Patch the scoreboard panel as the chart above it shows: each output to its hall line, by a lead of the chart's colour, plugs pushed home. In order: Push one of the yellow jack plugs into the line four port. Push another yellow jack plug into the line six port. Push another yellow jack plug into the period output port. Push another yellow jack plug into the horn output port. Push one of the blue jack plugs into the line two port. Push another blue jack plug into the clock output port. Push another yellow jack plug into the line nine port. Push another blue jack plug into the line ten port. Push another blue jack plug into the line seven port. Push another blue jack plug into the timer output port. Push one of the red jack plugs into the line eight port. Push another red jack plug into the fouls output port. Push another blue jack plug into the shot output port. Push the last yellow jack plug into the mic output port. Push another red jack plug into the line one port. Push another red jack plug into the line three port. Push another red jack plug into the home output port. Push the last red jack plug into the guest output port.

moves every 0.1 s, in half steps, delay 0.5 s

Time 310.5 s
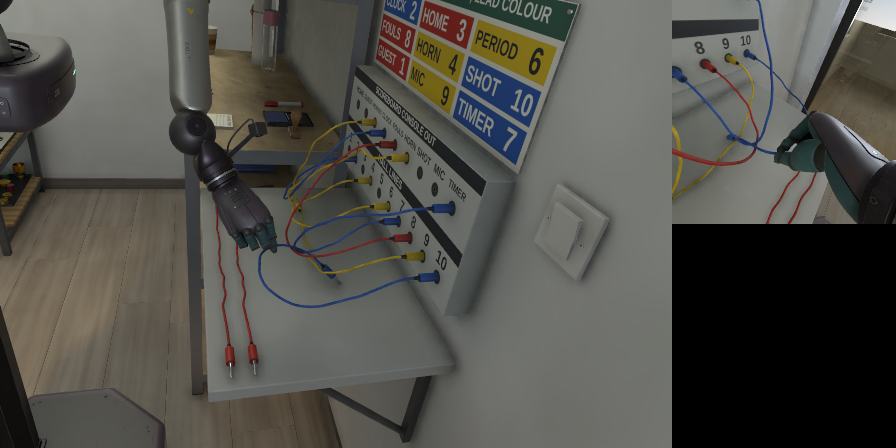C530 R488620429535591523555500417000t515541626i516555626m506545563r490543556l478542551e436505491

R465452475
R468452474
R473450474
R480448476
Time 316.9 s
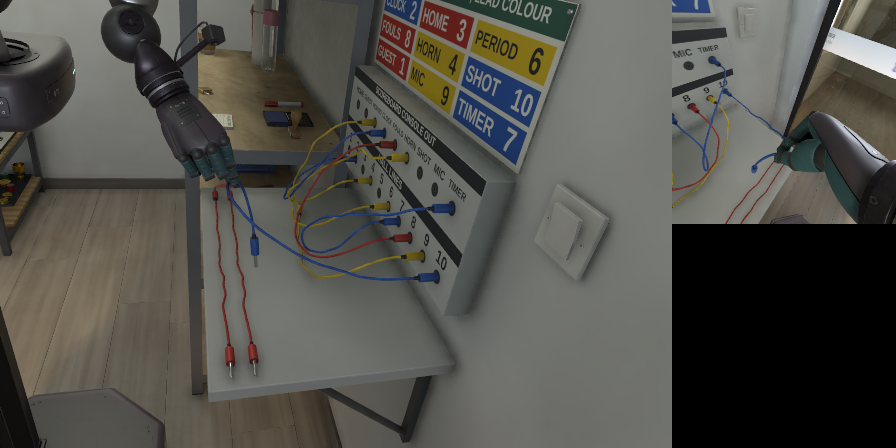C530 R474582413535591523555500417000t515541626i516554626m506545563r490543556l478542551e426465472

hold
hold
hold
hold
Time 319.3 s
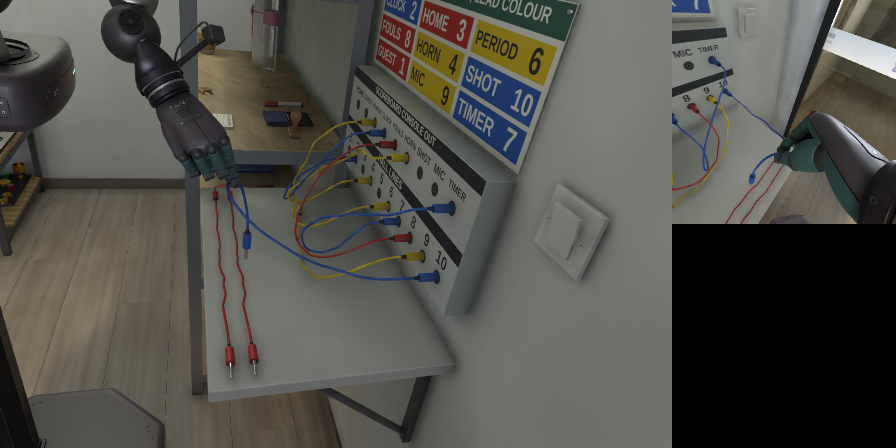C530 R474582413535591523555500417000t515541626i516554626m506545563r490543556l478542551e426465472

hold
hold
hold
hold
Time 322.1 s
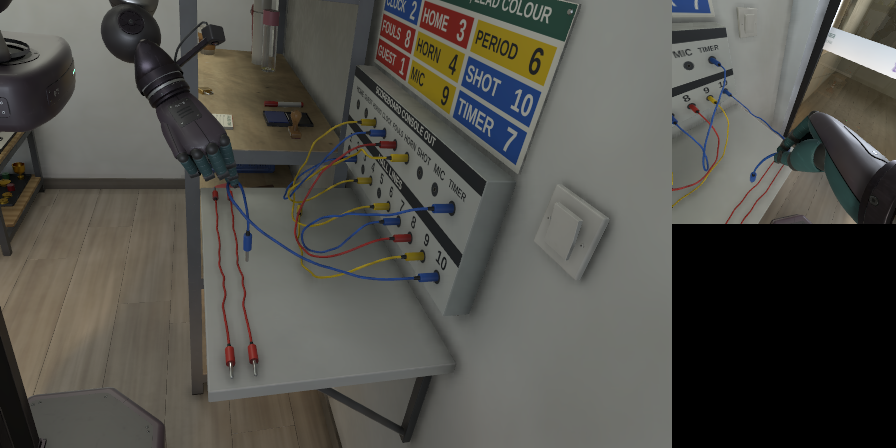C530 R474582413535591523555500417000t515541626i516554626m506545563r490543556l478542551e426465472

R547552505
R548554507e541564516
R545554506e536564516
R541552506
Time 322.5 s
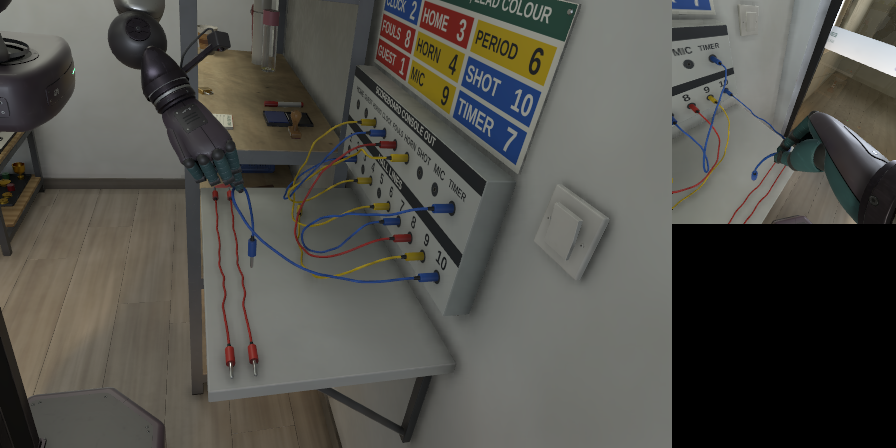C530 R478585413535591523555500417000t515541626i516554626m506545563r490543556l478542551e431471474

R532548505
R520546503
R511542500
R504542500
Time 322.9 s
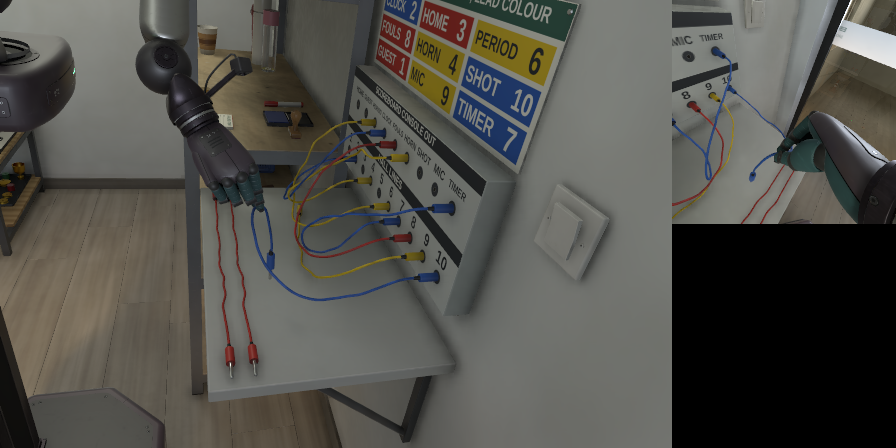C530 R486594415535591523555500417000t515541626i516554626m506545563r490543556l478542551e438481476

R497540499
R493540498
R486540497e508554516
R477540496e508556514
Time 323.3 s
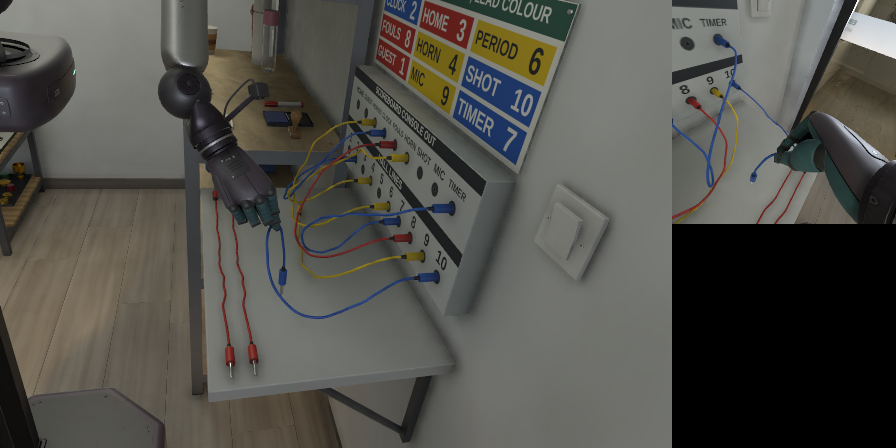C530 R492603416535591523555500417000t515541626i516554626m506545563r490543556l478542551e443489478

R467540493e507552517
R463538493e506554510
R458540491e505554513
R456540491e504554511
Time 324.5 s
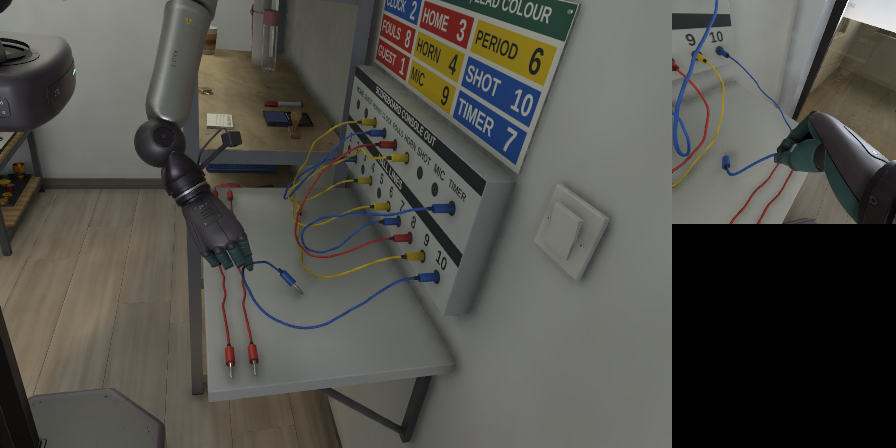C530 R479623414535591523555500417000t515541626i516554626m506545563r490543556l478542551e446515484

R465532492e493548505
R473524496e491540504
R481516495
R488508496
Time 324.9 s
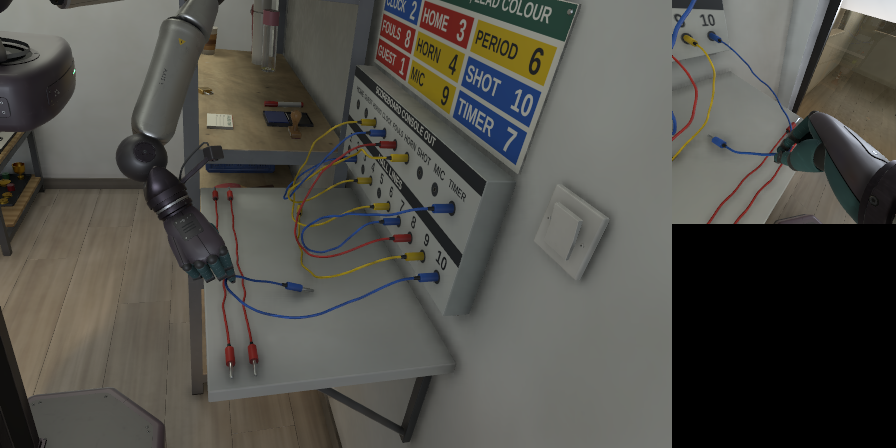C530 R472630413535591523555500417000t515541626i516554626m506545563r490543556l478542551e446525485

hold
hold
hold
R499500498t501517495i503483494
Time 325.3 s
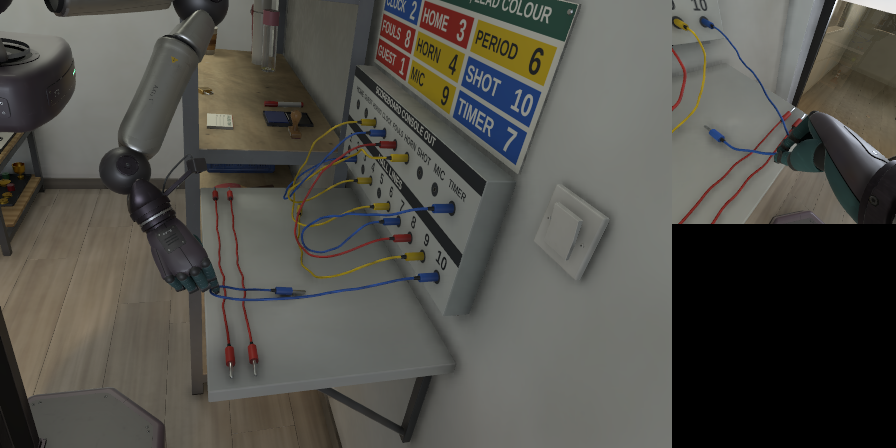C530 R466635413535591523555500417000t515541626i516555626m506545563r490543556l478542551e445532485

Rt501510496i502489496m500499503r500499502l500499501
Rt500496499i500502499m500498507r500499503l501499503
Rt499487499i498510499m500499507r500498508l501498507
Rt499486499i498512499m500500506r500498507l501499505
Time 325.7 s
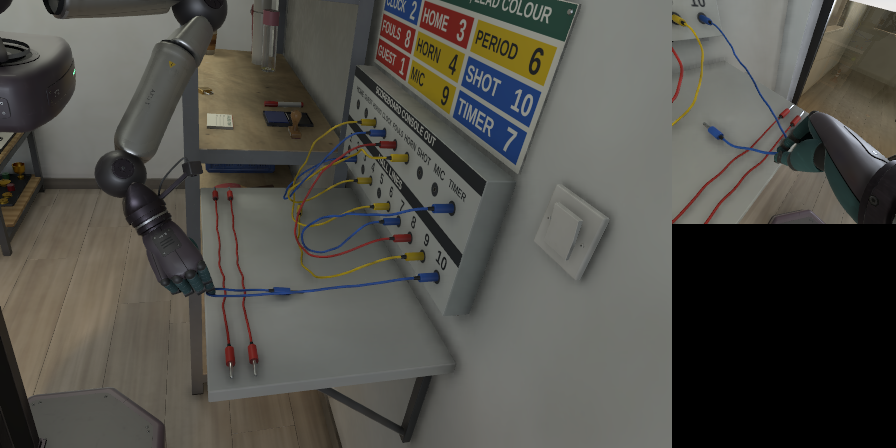C530 R465636412535591523555500417000t515541626i516555626m506545563r490543556l478542551e445533486

Rt500487499i498512499m500500505
Rt500495499i499505500r500499503l500500502
Rt500499500i500501500m500500502r500500502
Rl500500502
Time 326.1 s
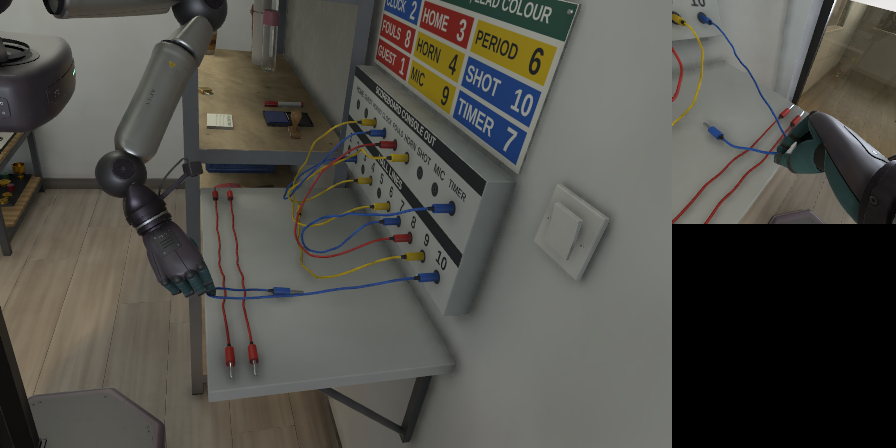C530 R466636412535591523555500417000t515537625i516557626m506543569r490542560l479540554e445533485

Rt500501500
Ri500499500
R499494498
R499488498
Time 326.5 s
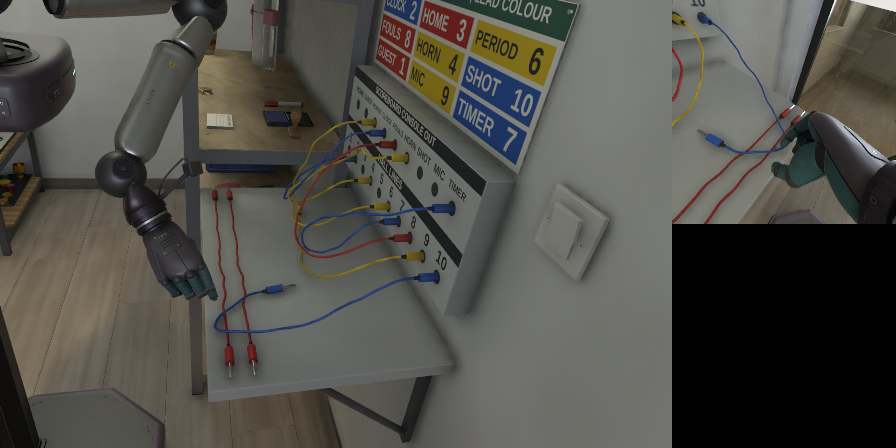C530 R466636412535591523555500417014t515526624i515568625m507543574r490540566l478539558e445533485

R499472496
R497454497
R497434497e501442504
R499424498e495430504
R499430498e493432505
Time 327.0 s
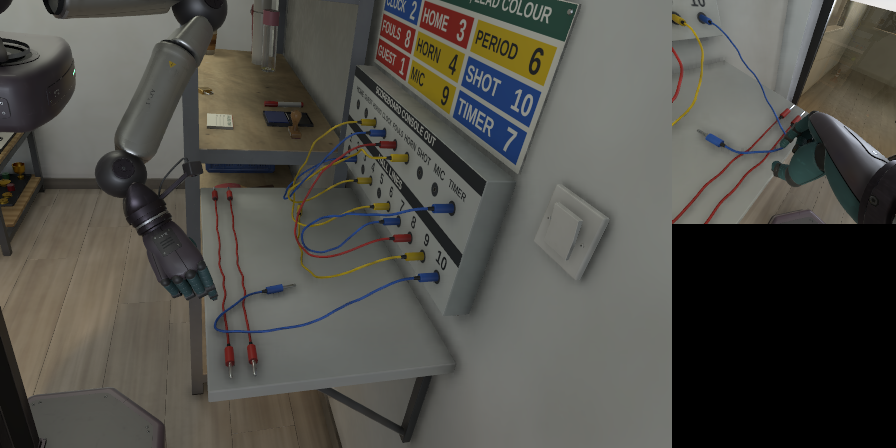C530 R466636412535591523555500417013t515527624i515567625m507543574r490540566l478539559e445532486

R499442498
R499464498
hold
hold
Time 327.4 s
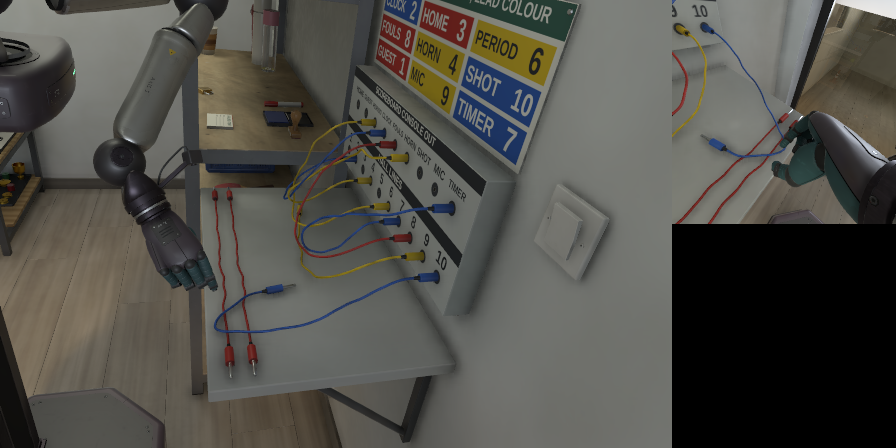C530 R465628412535591523555500417013t515527624i515567625m507543574r490540566l478539559e445523486

hold
R497500497
hold
R499498498501494502500
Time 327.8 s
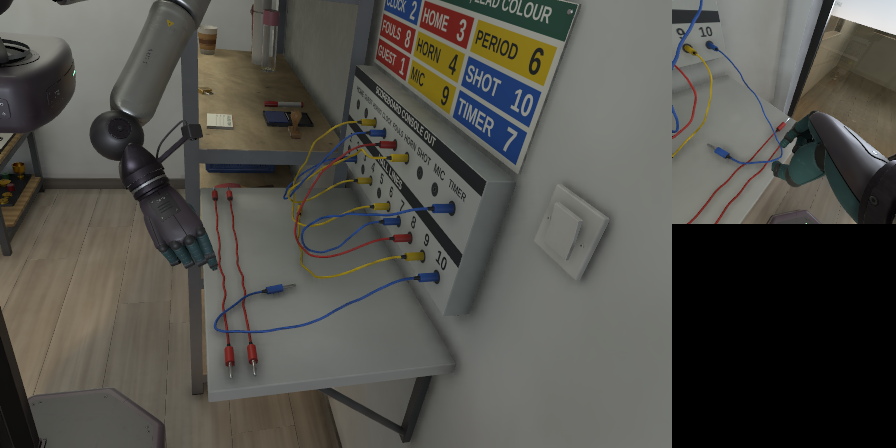C530 R466619412535591523555500417013t515527624i515567625m507543574r490540566l478539559e444516486

R504492500501486504500
R512488504500476506500
R517484506500468511500
R520482507499460513500e514482482
R521478509499458513500e514478480
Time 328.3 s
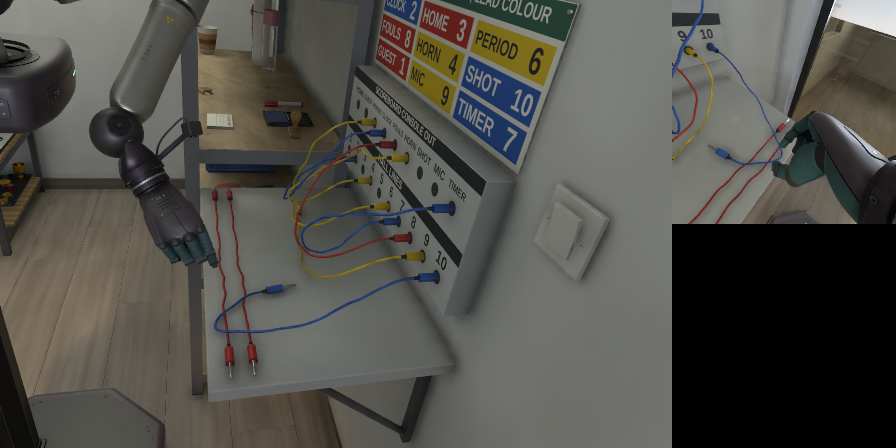C530 R465619412535591523555500417013t515527624i515567625m507543574r490540566l478539559e445516486

R521480509499454513500e515478483
R521480511499454513500e514480480
R524484512499454513500e512484480
R524486512499454513500e509488486
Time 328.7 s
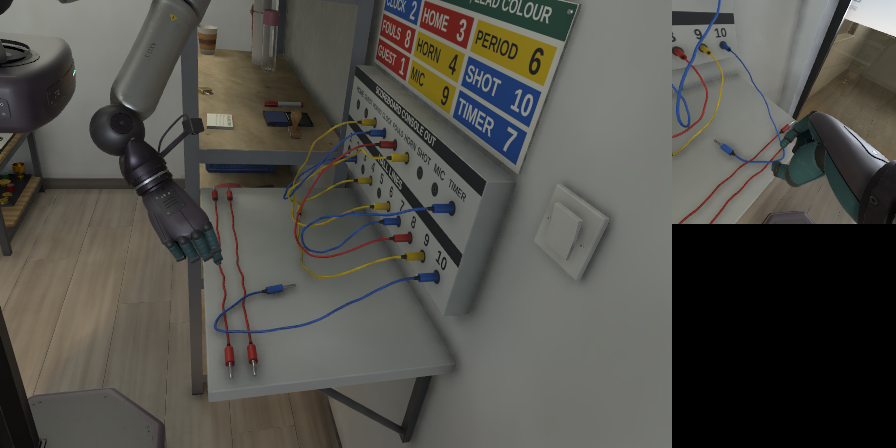C530 R468616414525593528569504427013t515527624i515567625m507543574r490540566l478539559e447513483

R524490512498454511500e509496486
R522492513498454511500e508498488
R522496513497452510500e509504490
R522496513497452510500e508504493
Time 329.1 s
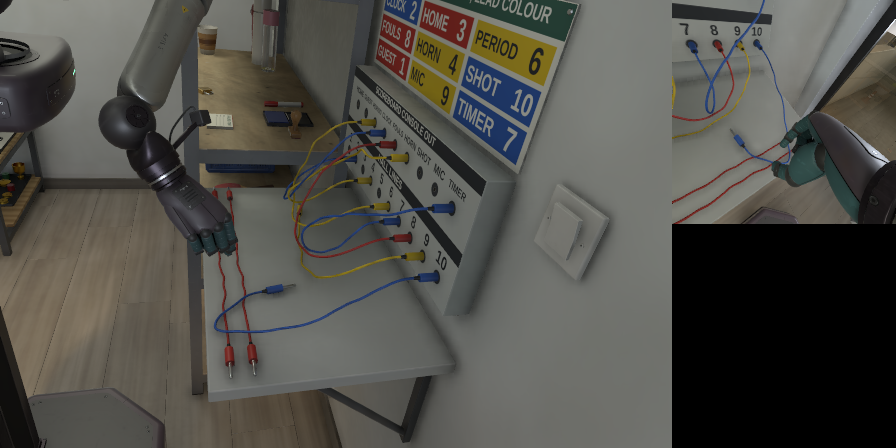C530 R471613416509594532585509448013t515527624i515567625m507543574r490540566l478539559e449510480

R520500514497452508500e507510495
R520502514496454506500e504514500
R518506514495454504500
R518508514494452502500
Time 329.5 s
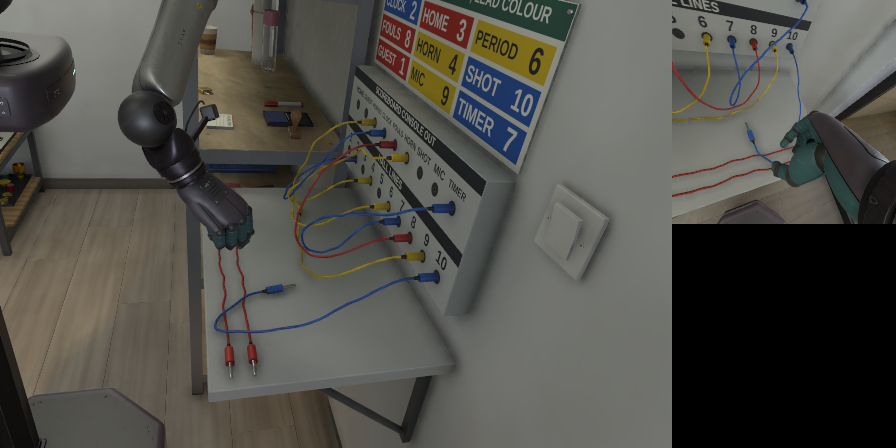C530 R474612418496595532594514469013t515527624i515567625m507543574r490540566l478539559e450509478

R516510513494452502500
R516512513494452502500
R516512513496452501500e503526503
R515512511496454500500e503530501
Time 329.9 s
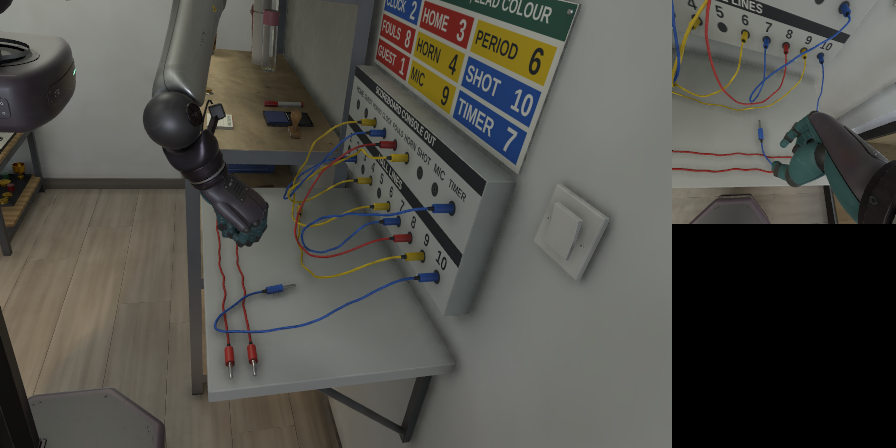C530 R478612421483595526598518496013t515527624i515567625m507543574r490540566l478539559e451511477

R513514510496454495500e501530504
R511514511495454493500e501528502
R508514510496456489500e501526502
R508516510497456486500e501526502
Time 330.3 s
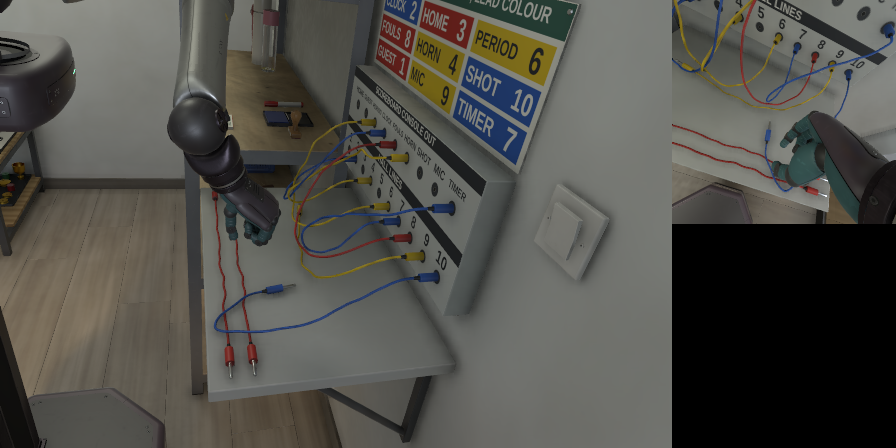C530 R480614423476595517595520522013t515527624i515567625m507543574r490540566l478539559e452515477

R506518509496456484500e499530503
R506518509495456483500e499530503
R505516507495456483500e497530503
R505516507496458484500e501528504
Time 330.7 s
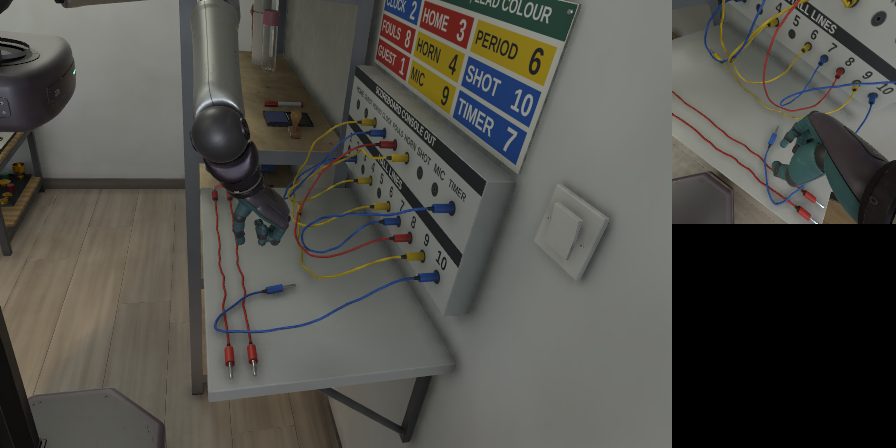C530 R483617425475597506585519549013t515527624i515567625m507543574r490540566l478539559e452520478

R505518507496456484500e498532501
R506518509496456484500e498528501
R505516507496456484500e496532501
R503516507498458484500
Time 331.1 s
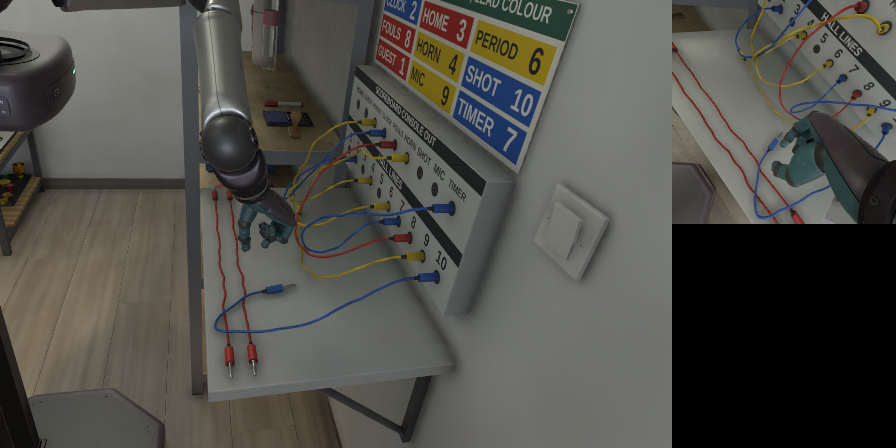C530 R484620426482598499573514567013t515527624i515567625m507543574r490540566l478539559e452524478

R501516504500460483500
R501518504500464478500
R500518500501466476500
R498518501504470473500
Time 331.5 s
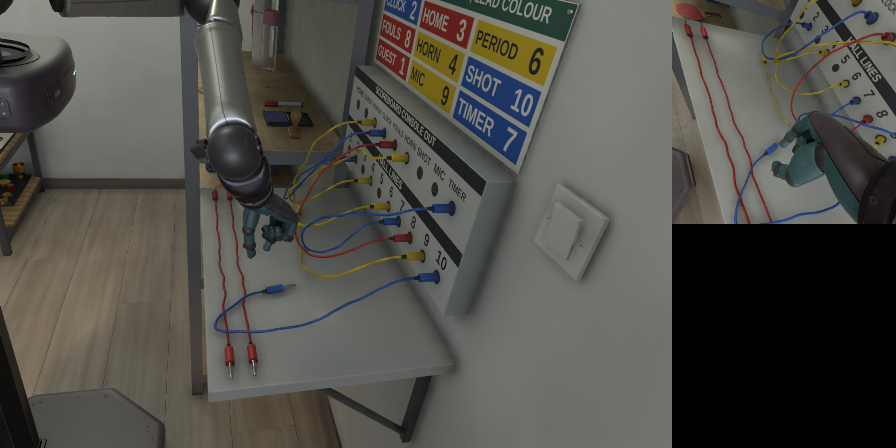C530 R486623428492599493555510583013t515527624i515567625m507543574r490540566l478539559e451529479

R497518499506470472500
R497518497508472471500
R497518497506470472500e504538483
R497520497506470472500e504538483
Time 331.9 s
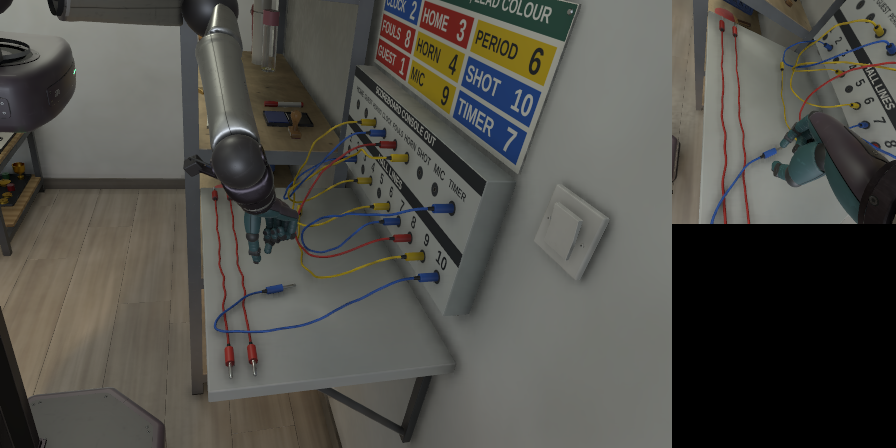C530 R487626429505600492535506593013t515527624i515567625m507543574r490540566l478539559e451534478

R497520499506470472500e502540484
R499520498504470473500e503542480
R499518496505468474500
R499518496505468474500e506534476
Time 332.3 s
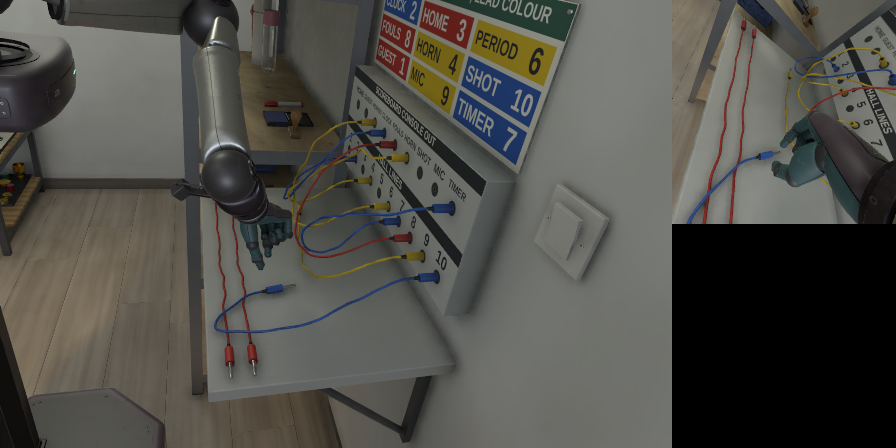C530 R488629429522598497518499598013t515527624i515567625m507543574r490540566l478539559e452539476

R499518496503468475500e512520472
R499520498502468473500e518506469
R499520496501466474500e521500466
R499520498501466474500e522498463
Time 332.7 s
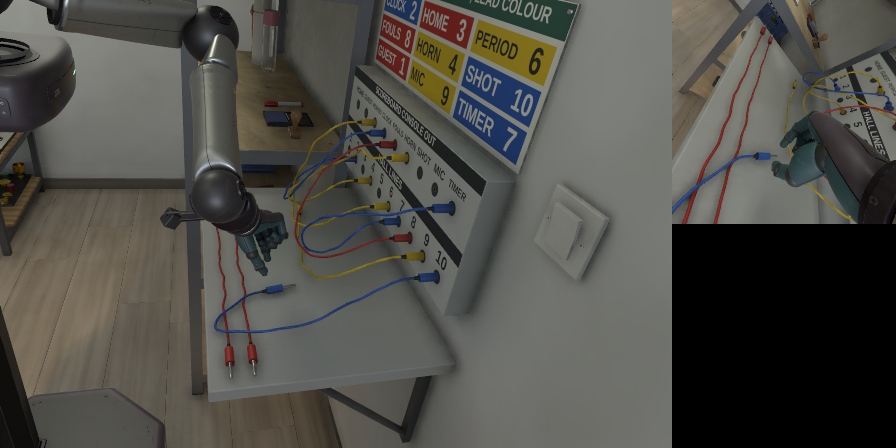C530 R488633429539592506498494600013t515527624i515567625m507543574r490540566l478539559e453546473

R499518498501468476500e522496463
R499516498501470480500e521494466
R499512498500476485500e518492469
R501508497499482487500e516490474
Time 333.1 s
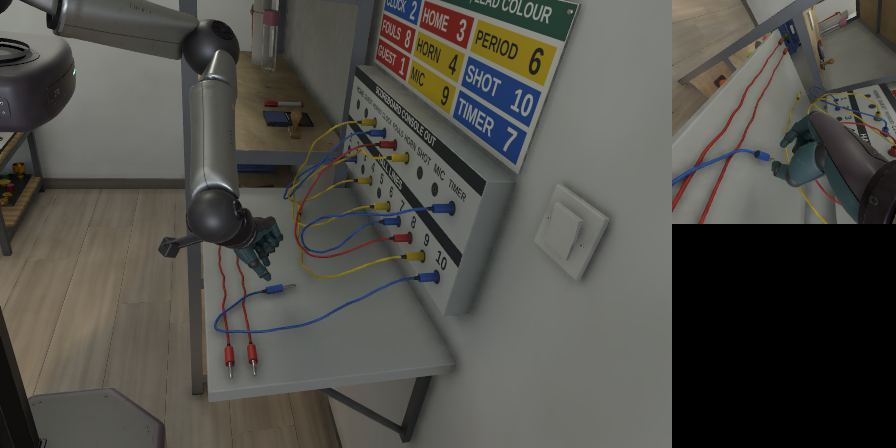C530 R489635429549586515480494598013t515527624i515567625m507543574r490540566l478539559e455548468

R499506498499488492500e511490483
hold
hold
hold
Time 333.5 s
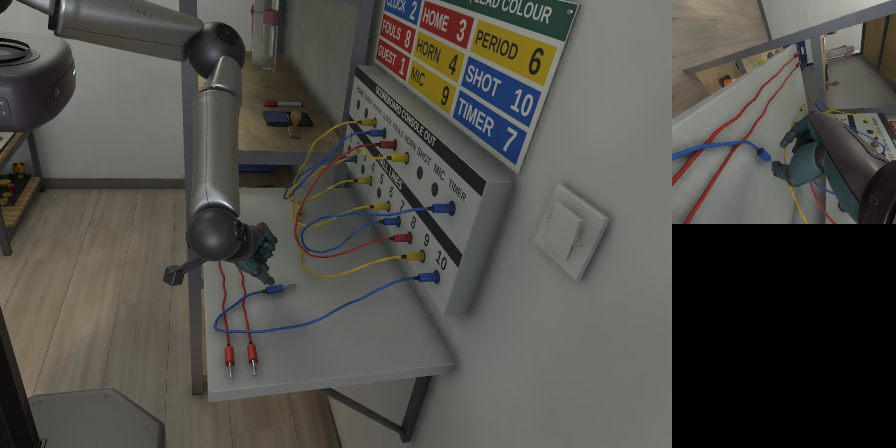C530 R489638430556579525462498592013t515527624i515567625m507543574r490540566l478539559e458547462

hold
R505510502
R513524506
R516534509
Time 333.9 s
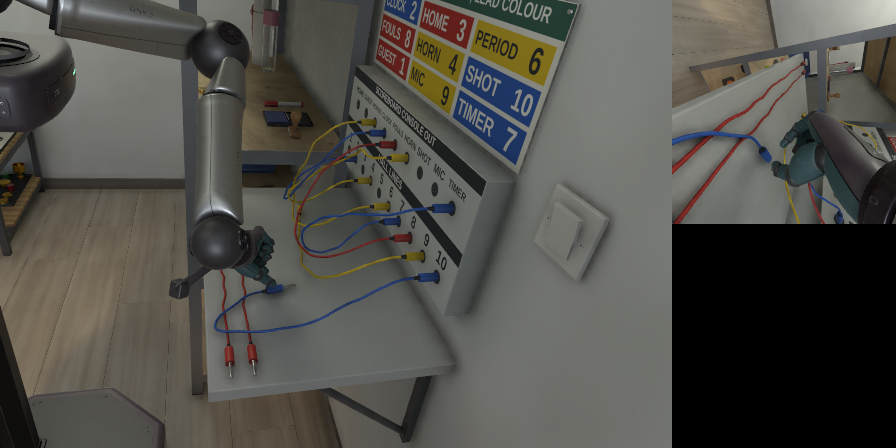C530 R489639430558577528456500590013t515527624i515567625m507543574r490540566l478539559e460546460

R516538509
R510532505
R505524502
R500514500
hold
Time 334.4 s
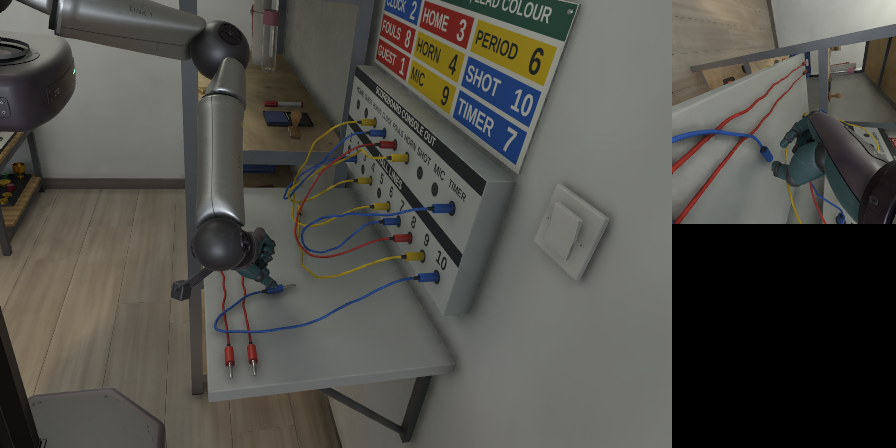C530 R491642430558577528456500590013t515527624i515567625m507543574r490540566l478539559e460547459

hold
hold
hold
hold
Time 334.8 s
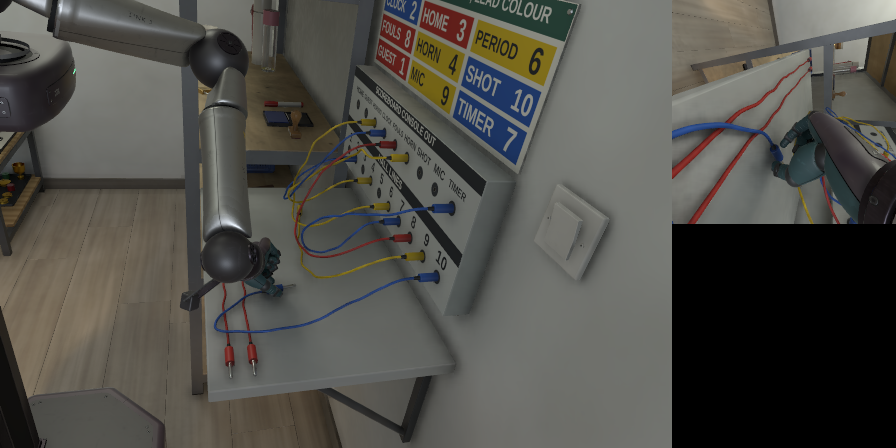C530 R493647431558577528456500590013t515527624i515567625m507543574r490540566l478539559e460550458

R498500501
Rt501500500
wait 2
R499502498t500505500i500496500
hold
Ri501495500
R499502498t501504500i501494500
Rt501504500i501494500
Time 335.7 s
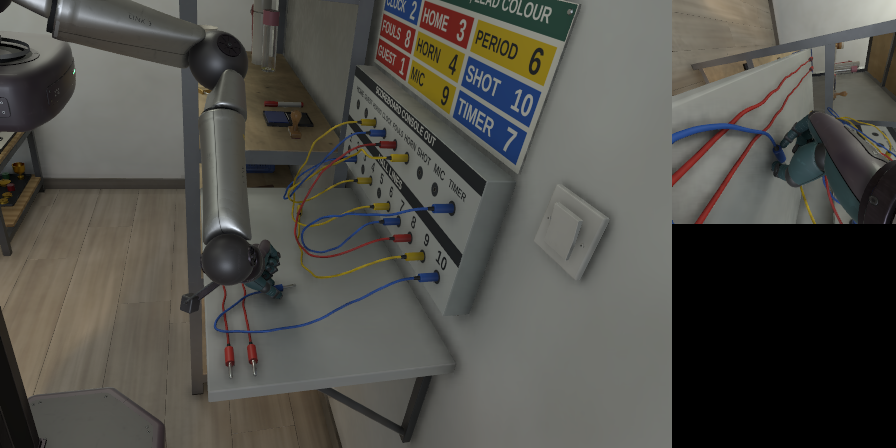C530 R492647431558577528456500590013t515527624i515566625m507543574r490540566l478539559e460550458

Rt500504500i501493499
Rt500504500i501491499
Rt500499500i501493499
Rt501511496i502485495m500500499r500500499l501500499
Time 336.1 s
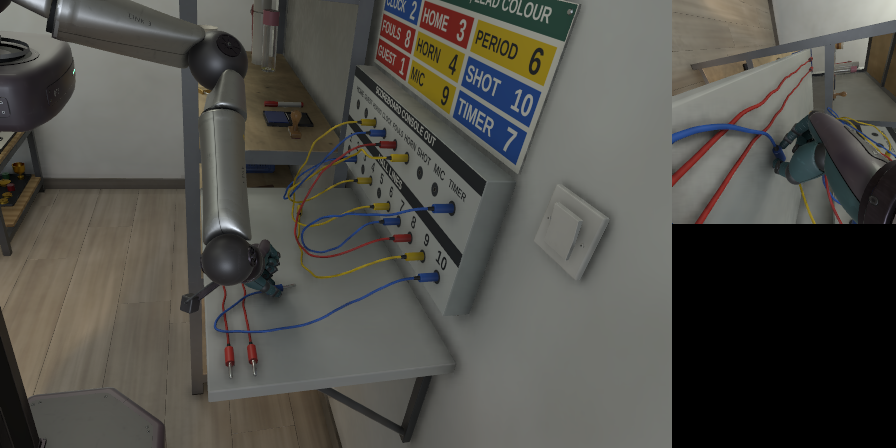C530 R492647432558577529455500590007t515532624i515564626m507543574r490540566l478539559e460550458

Rt503524490i505474488m500500497r500500497l501500498
Rt504533484i507466482l501500497
Ri507467483m500500497r500500497
Rm500500497r500500497l500500498
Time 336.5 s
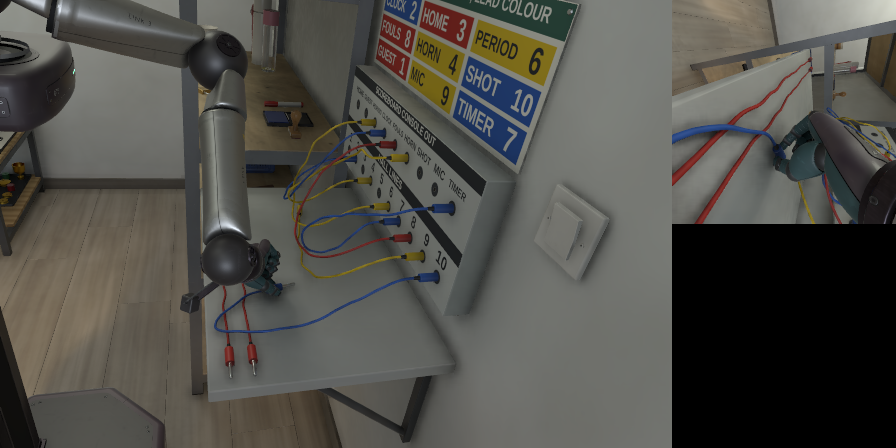C530 R492647432558577529455500590003t515534625i515561627m507543574r490540566l478539559e460550458

Rt504531485m500500497r500500497l500500498
Rm500500497r500500497l500501498
hold
R499494496m500500497r500501497l500501498
